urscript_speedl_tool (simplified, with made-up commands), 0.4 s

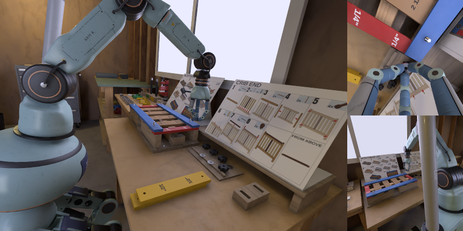R 129 205 703, 0 100 0, 89 0 46, 10, tips 0 -11 147, 12 7 148, -12 7 148. Base. Camera 340, 2 28 96, 100 -8 0

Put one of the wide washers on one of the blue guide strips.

speedl(in_tool([0.236, 0.011, -0.006, 0.00, 0.00, 0.00]), a=5)
rq_move(255)
set_thumb([0.000, 0.000, 0.000])
set_index([0.000, 0.000, 0.000])
set_middle([0.000, 0.000, 0.000])
set_base([0.000, 0.000, 0.000])
